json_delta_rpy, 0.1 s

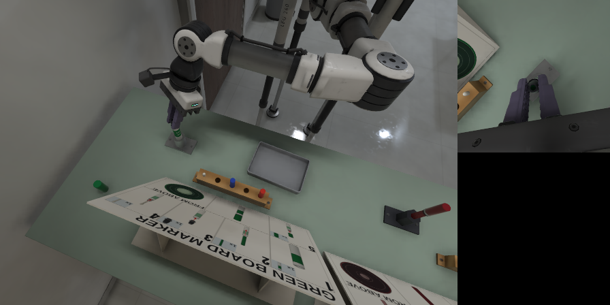R 745 -204 123, 38 -16 -91, -39 -92 0, 14. Camera 974 95 644, -39 -22 -89, -52 86 2

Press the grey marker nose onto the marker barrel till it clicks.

{"arm": {"position": {"x": 0.1, "y": 0.0, "z": 0.0}, "grip": 0.00}}
